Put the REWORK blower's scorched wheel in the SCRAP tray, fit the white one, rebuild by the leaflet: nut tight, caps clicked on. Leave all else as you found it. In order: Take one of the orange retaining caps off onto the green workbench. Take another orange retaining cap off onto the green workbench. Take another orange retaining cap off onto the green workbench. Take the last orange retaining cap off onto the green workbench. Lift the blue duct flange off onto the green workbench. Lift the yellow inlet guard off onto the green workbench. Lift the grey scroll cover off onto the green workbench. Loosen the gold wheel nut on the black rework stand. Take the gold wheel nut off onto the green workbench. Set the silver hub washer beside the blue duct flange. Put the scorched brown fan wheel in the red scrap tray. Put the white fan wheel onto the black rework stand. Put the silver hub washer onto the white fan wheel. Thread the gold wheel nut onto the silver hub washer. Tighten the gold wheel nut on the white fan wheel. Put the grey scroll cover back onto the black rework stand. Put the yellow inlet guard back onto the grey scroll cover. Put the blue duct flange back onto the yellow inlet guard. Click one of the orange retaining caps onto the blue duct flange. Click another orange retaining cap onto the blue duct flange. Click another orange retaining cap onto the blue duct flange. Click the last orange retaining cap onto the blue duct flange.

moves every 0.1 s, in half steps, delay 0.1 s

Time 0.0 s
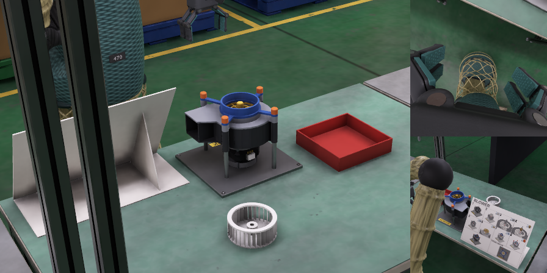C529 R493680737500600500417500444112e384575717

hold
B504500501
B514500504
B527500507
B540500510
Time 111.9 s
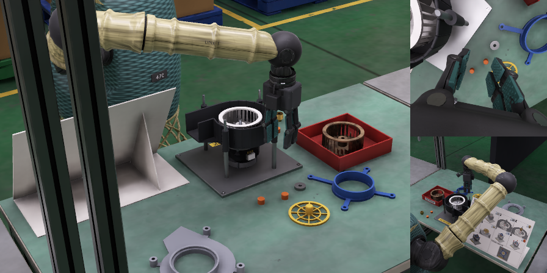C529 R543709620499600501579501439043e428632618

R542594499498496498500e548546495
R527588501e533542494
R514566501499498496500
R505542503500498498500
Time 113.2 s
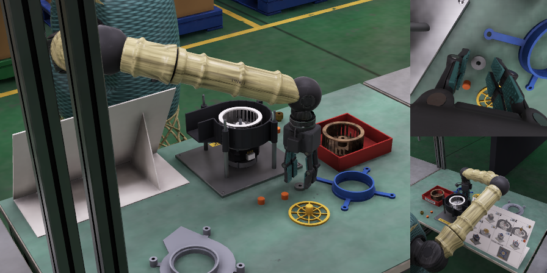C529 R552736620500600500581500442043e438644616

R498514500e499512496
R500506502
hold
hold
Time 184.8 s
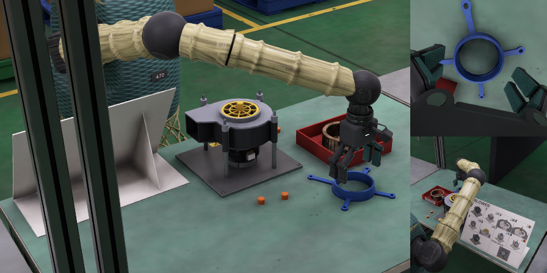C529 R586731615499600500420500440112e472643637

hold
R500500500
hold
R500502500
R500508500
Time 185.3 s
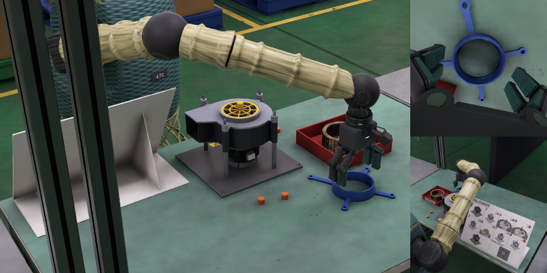C529 R586732615500600500419500441112e472643636

R500518500
R500530500
R498536502
R500530502e501522492
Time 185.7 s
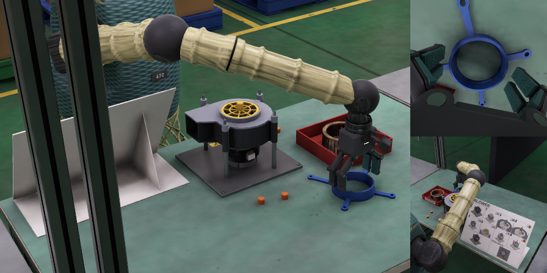C529 R586738615500600500419500441112e473646636

R500518500e499516494
Re500506498
hold
R500500502500498500481
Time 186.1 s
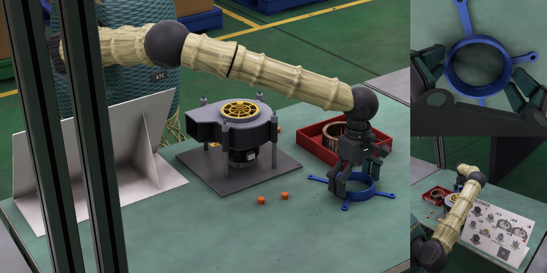C529 R586740615500600500419500441112e473648635

hold
R500500500
hold
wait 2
R500486500500500500490
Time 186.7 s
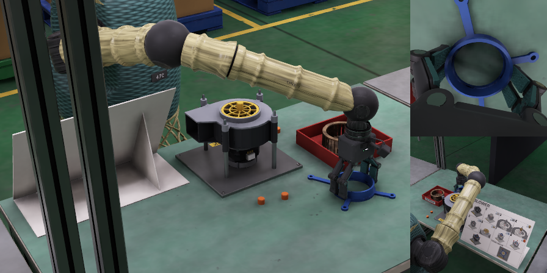C529 R586741615500600500420500440100e473648635

R500466502
R497436505500502500500
R494414509
R487398519e475444507
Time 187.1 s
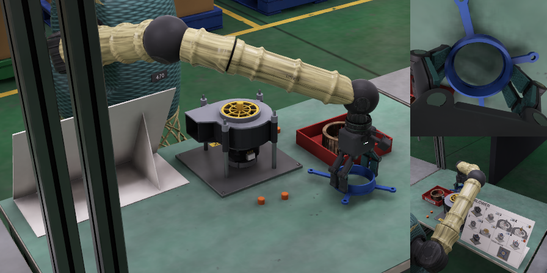C529 R585731616500600500419500441100e471640637

R481398530500502500500e467438506
R469404542e461430507
R459410552e453428508
R450420560502502502500e446430508
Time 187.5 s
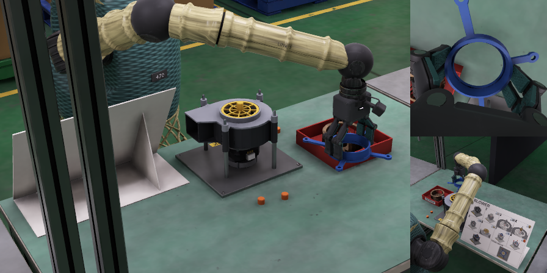C529 R580710623501600499419500442100e462625638

R440432564e440432507
R430444565e432434504
R420454565502502502500e425440501
R414464562e421446500
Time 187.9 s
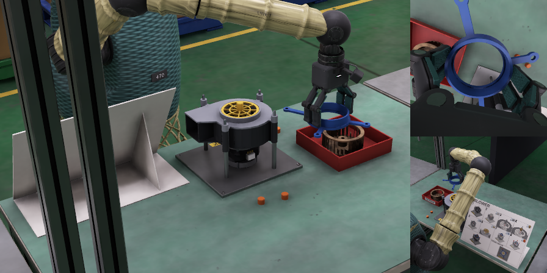C529 R566696637501600499418500442100e447611639

R406472555e416450499
R401476546502502502500e412456497
R397478539e408462496
R392482532e404468495
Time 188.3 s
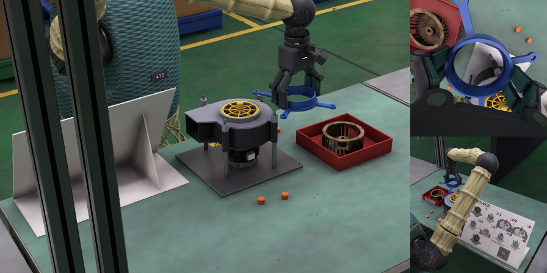C529 R546690648501600500417501444100e428600639

R390486524500502502500e401476493
R395492515e405484493
R406498509e415490493
R434508504503502504500e442498492
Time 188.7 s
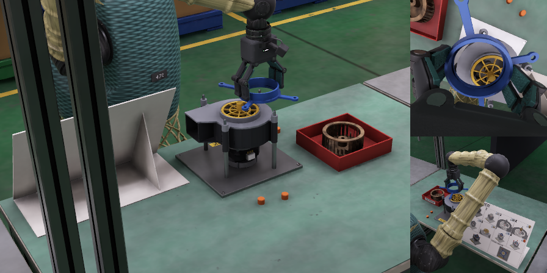C529 R523688653501600499417501444100e407596638

R462514501
R486510499
R496504501
hold
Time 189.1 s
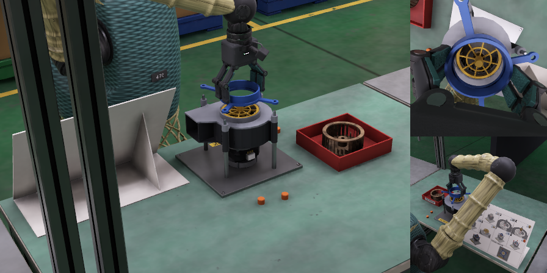C529 R516690653500600500417500445100e403596637

hold
R500510500
R500520500
R500524500
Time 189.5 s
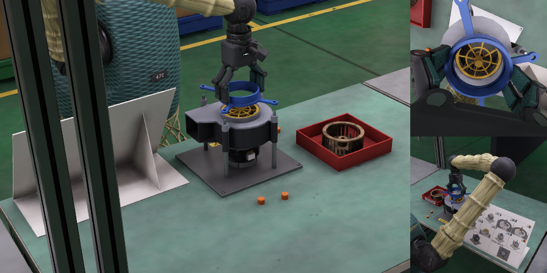C529 R515691653500600500417500445100e403597637

R500522500
R500520500500500498500
R500520500e503510491
R500518502e504510491
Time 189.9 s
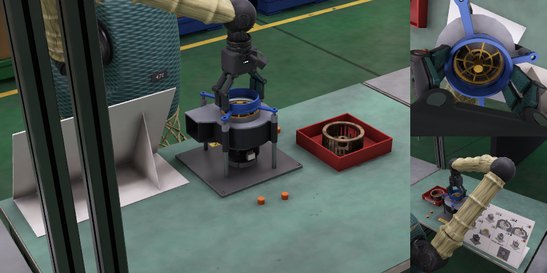C529 R515696653500600500416500445100e404598636

R500516502
hold
hold
R500504500
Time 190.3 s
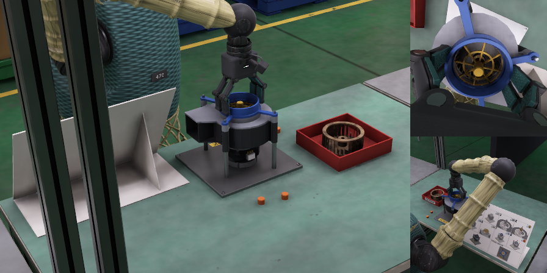C529 R515698653500600500417500445100e405599635

hold
R500504500500500500512
hold
hold
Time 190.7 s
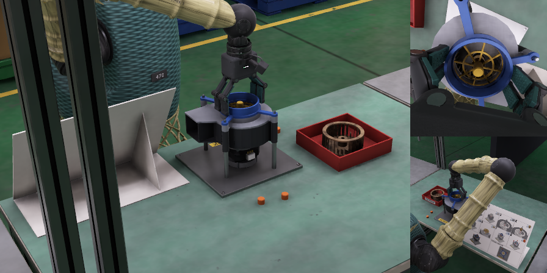C529 R515699653499600500417500445112e406599635

hold
hold
hold
R500488500
R500470500
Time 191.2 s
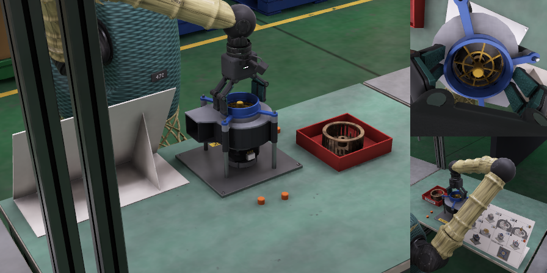C529 R515699653500600500417500445112e405598635

R500448502e483488509
R504436497500500500460e483488509
R514446477500500500460e495494505
R527466457500500500460e509504496
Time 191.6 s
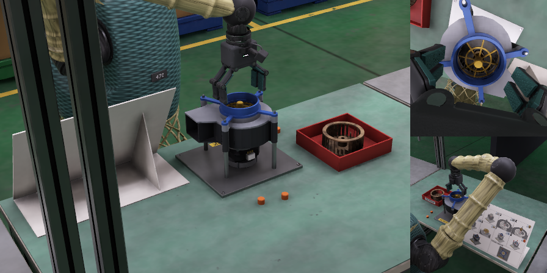C529 R516689653500600500417500445108e402596637

R541494434500500500460e528520485
R550514418500500500464e541528478
R551528412e549534477
R550538414e549538477
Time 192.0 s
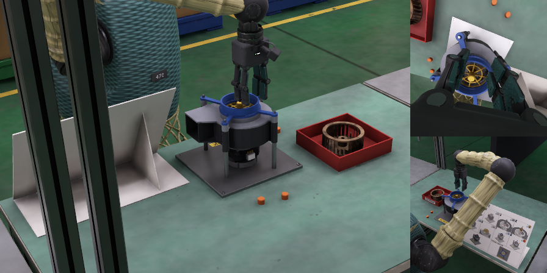C529 R525687637500600501417500445031e410602633

R548550418e548544475
R545560423e550546475
R541572432e546546475
R534582441e544548476
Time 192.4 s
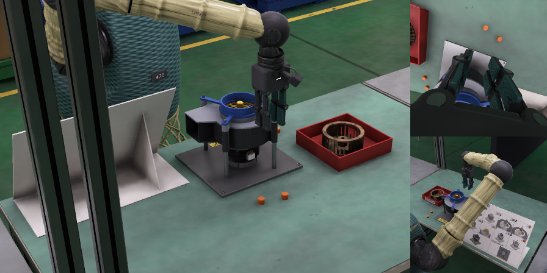C529 R535698620500600501417500445032e421612628

R526594455e539550477
R520600466e535552478
R512598477e527546481
R506588487e522538484
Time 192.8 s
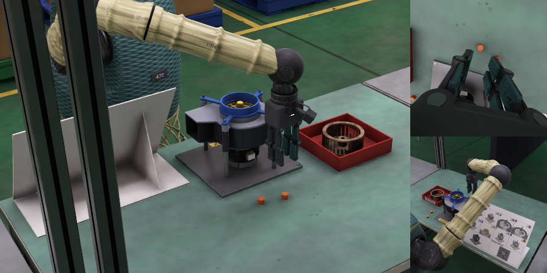C529 R541718610500600501417500445032e429623623

R503566495e514528489
R502540500
R500518502
R500504500
